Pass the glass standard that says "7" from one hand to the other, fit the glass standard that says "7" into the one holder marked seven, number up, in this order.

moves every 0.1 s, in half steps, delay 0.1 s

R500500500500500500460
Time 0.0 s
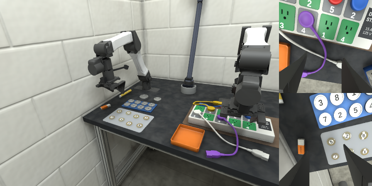C524 R461582454502600501585499448075 L587587378499600502586501449075

R494504501493498504460
R484510505482496509460
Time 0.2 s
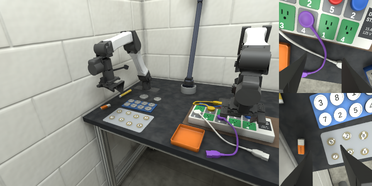C524 R461582454502600501585499448052 L587587378499600502586501449075

R478522522473494514472
R474530546467494519500
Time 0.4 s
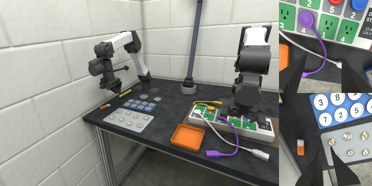C524 R461584455501600500586499448013 L587587378499600502586501449075

R474536562466496520500
R480544568468496521500
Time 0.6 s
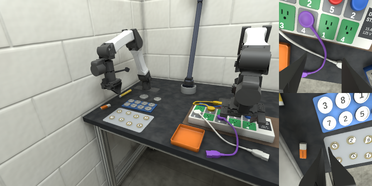C524 R461587461499600496586499449013 L587587378499600502586501449075

R490556557475498517500
R496564540
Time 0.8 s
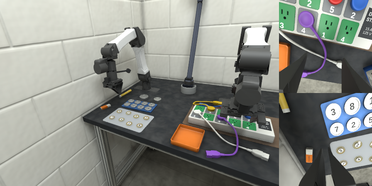C524 R460590468495599491586499448013 L587587378499600502586501449075

R499566522488498507500
R502564511496498500500
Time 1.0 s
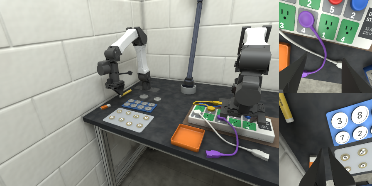C524 R462596473494599489585500448013 L587587378499600502586501449075

R500550504499498498500
R497532499
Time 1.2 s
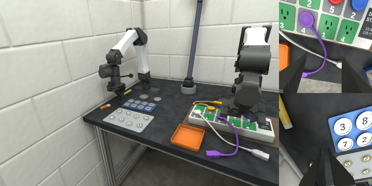C524 R462600474494599489586500448013 L587587378499600502586501449075

hold
hold
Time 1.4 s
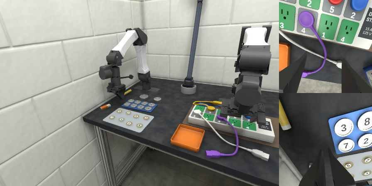C524 R462602474493599489586500449013 L587587378499600502586501449075

R499516503
R499528498500502500500
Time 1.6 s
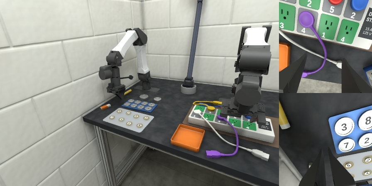C524 R462602473493599488586500449013 L587587378499600502586501449075

R500542496499504503500
R507552496
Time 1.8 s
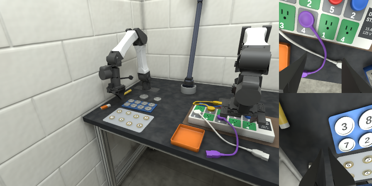C524 R461602473493599488586500449013 L587587378499600502586501449075

R516554495501506502500
R524536490499506503500
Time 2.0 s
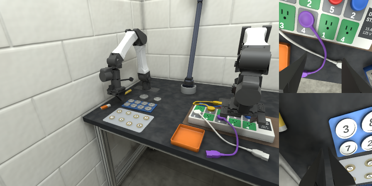C524 R462606473493599488586500448013 L587587378499600502586501449075

R534518480498506504500
R539504472
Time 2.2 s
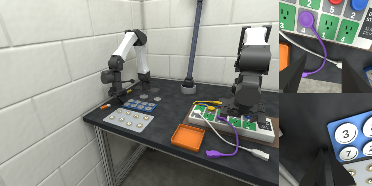C524 R464609473493599488585500448013 L587587378499600502586501449075

R543500470
R554500466
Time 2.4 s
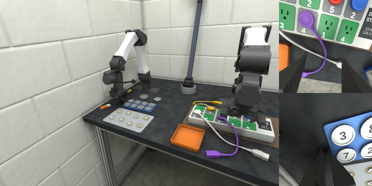C524 R465609472489599490585504448012 L587587378499600502586501449075

R560500464492504495500
R560502469492502495500
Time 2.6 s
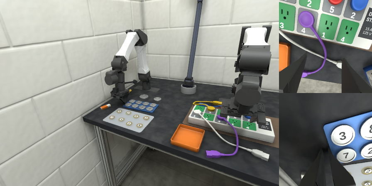C524 R468608470488599490585505448013 L587587378499600502586501449075

R553502476492500495500
R541502483494500494500
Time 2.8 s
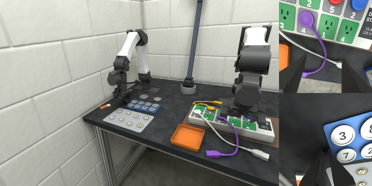C524 R471608468488599489585504448013 L587587378499600502586501449075

R531502489
hold
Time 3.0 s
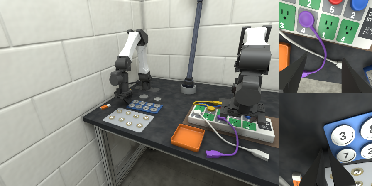C524 R473608467488599489586504449013 L587587378499600502586501449075

hold
R509480507497500488500
R499458517498498485500
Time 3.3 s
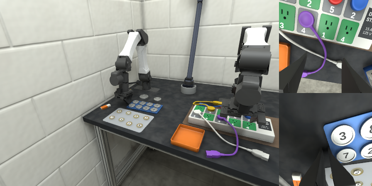C524 R473608467488599489585504448013 L587587378499600502586501449075

R493438516496498486500
R488426507493498492500
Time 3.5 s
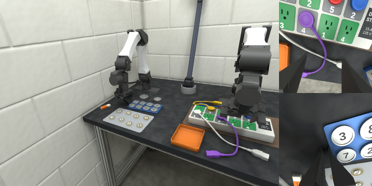C524 R473608469491599490585502448013 L587587378499600502586501449075

R491434496
hold
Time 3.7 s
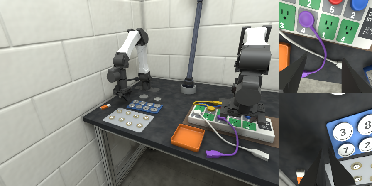C524 R471603469492599488585500447013 L587587378499600502586501449075

hold
R502488503
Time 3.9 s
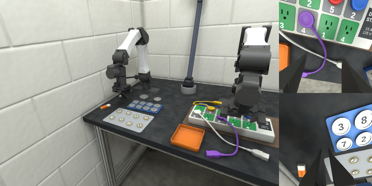C524 R471600468492599486585500448013 L587587378499600502586501449075

R497488495497498499535
R486492464487496505500
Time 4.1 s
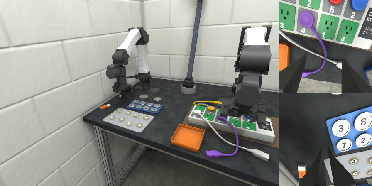C524 R471600469493599488585500448014 L587587378499600502586501449075

R471492429478494511500
R455486389468492517500
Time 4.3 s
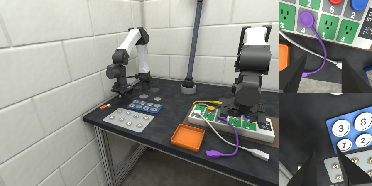C524 R471600469492599487585500448048 L587587378499600502586501449075

R440480359459490522500
R431474341454488525500
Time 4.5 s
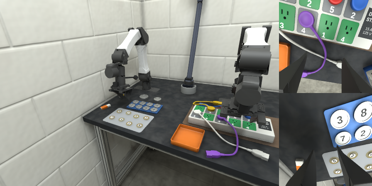C524 R468599463489598481586500449048 L587587378499600502586501449075

R427468338453488526500
R429464342454488525500
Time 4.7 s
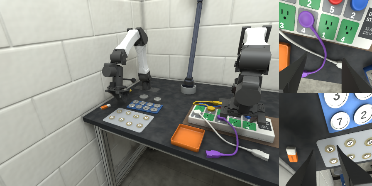C524 R464597453484595472587500450048 L587587378499600502586501449075

R435464348456490524500
R445476365461490521500
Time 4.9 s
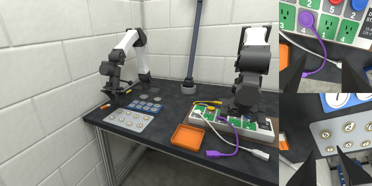C524 R458595443480590462588500452048 L587587378499600502586501449075

R460496389470492516500
R479528433484492507500
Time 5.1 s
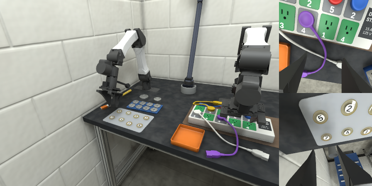C524 R454593434476586454588500453048 L587587378499600502586501449075

R498554473496494500500
R506552494503494498500
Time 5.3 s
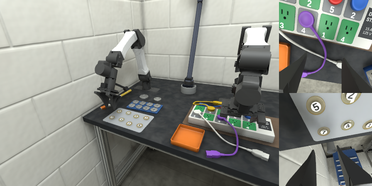C524 R452595430474583451588500453048 L587587378499600502586501449075

R511544503
hold
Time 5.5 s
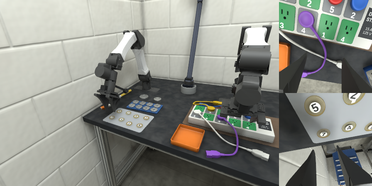C524 R453597430475583451589500454048 L587587378499600502586501449075

hold
R497524488494500506500
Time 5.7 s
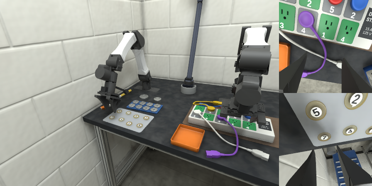C524 R453598430475584452589500454048 L587587378499600502586501449075

R491532482490504511500
R493546484490506511500
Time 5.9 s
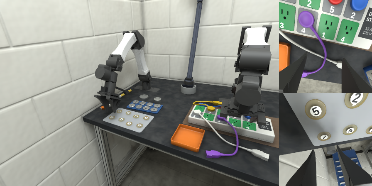C524 R452599429474583451589500454048 L587587378499600502586501449075

R496552489
R500550493497504507500
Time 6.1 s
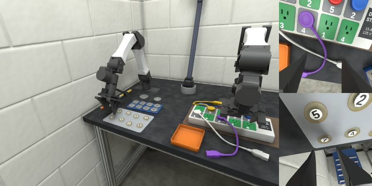C524 R452602429472582449588501453048 L587587378499600502586501449075

R504546500502502503500
R509542507504502500500
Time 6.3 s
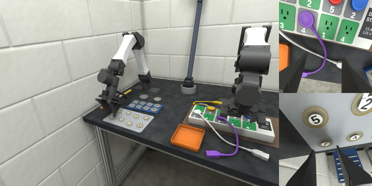C524 R452604429471581449588502452048 L587587378499600502586501449075

R510538508506502499500
hold
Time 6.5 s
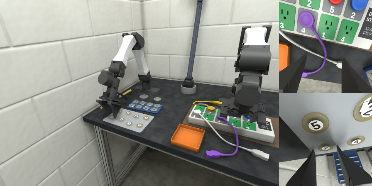C524 R452606429470581449588502452048 L587587378499600502586501449075

hold
R507522508505502497497
R507514508503502498500
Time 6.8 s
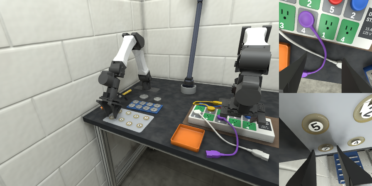C524 R452606429470581450588503452048 L587587378499600502586501449075

R507514508503502498497
hold
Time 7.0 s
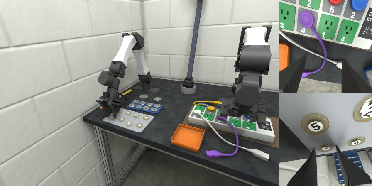C524 R452606429470581449588503452045 L587587378499600502586501449075

R507512508503502498497
R505512509
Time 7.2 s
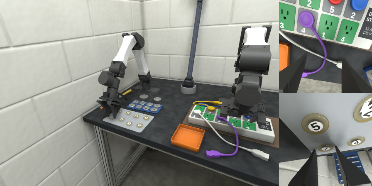C524 R452606429470581449588503452042 L587587378499600502586501449075

R507512508503502498497
hold
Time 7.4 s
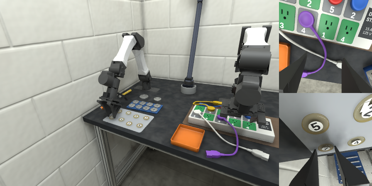C524 R452606429470581449588503452039 L587587378499600502586501449075

R506512506503500498497
hold
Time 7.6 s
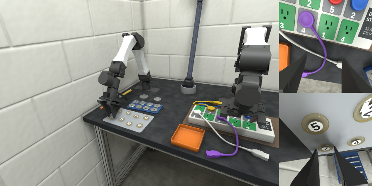C524 R452606429470581449588503452036 L587587378499600502586501449075

R507512508503500498497
hold
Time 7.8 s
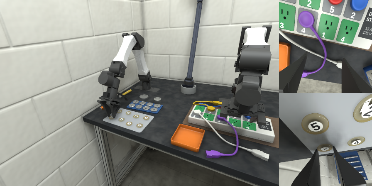C524 R452606429470581449588503452033 L587587378499600502586501449075

R507508508 L497500502500498500473
R507486508 L473506509503484505500
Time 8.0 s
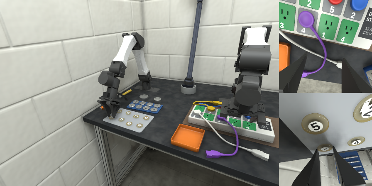C524 R452606429470581449588503452032 L587587378499600502586501449075

R509460507503502498500 L446512518505470509500
R510430506502506496500 L416514527508456514500
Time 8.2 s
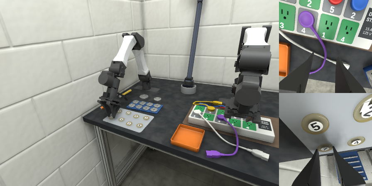C524 R452606429470581449588503452031 L586587378499600502586502449048

R517404501497512495500 L389514536510448517500
R540392493486520492500 L374512542512442521500
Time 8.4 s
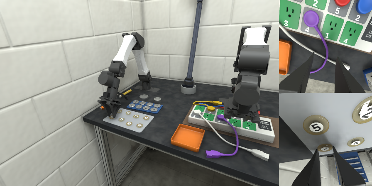C524 R453605430471583452588503452031 L583587380497600502590503456048

R567396488478526487500 L368506544515438521500
R594412482470528481500 L371500544517436520500
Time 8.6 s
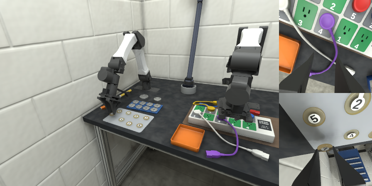C524 R454599430470582451586501449031 L576588383494600504594507465048

R607428476465530477500 L373496548518436519500
R612448485465532472500 L374496550522438517500
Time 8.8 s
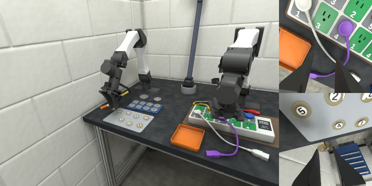C524 R459591428470579447584495446031 L568588387489599506597512478048

R613462494465532469500 L377498555524438516500
R609470500467532468500 L378498556527438514500
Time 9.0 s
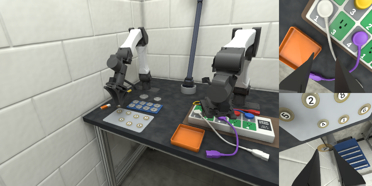C524 R468587426472576442581486443031 L560588391485599508598516491048

R606470502468532466500 L380498560529438513500
R600466503468530466500 L383498562532440511500
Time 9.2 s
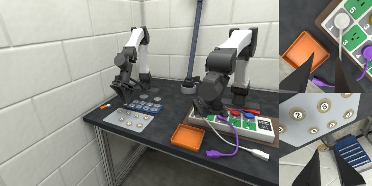C524 R476585427474575439576477439031 L553587395481598510598519503048

R594464505467530464500 L387498567536440509500
R592468506469530463500 L393498571536442506500
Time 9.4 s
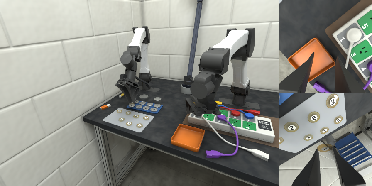C524 R484584428476573436571468437031 L545586399476596513596521517048

R591472509470528462500 L399500569540442504500
R588476511472526461500 L405498571540444502500
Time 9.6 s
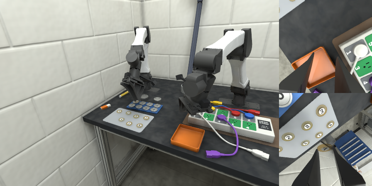C524 R491582429479571433565459436031 L538585404473595516593522529048

R583476514473524463500 L410498572543446498500
R574476514476522463500 L417500572544450495500
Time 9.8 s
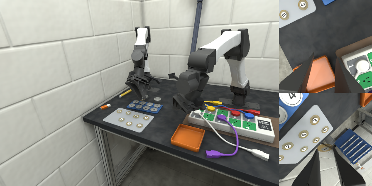C524 R498581430482569430558450436031 L531584409469593519589521541048

R565476512478520467500 L422504572543454493500
R556480511481516472500 L431504564538460494500
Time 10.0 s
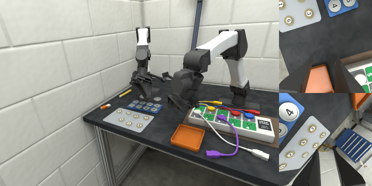C524 R504580432485567428552443436031 L526583414467591524584517552048

R546486510483514475500 L440504556534466494500
R535490512487510482500 L455506545527474495500
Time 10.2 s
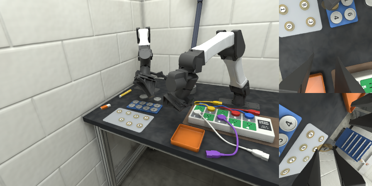C524 R509579433487565425546437437031 L521583419466590528579511560048

R525492511490508487500 L468508536521482497500
R516490507492506491500 L479510524
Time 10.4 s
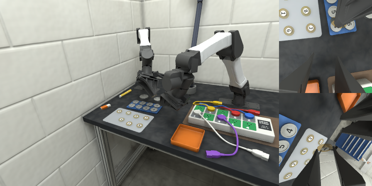C524 R512579434489564424542434438031 L518582423465588531575507565048

R508490502
L493516511
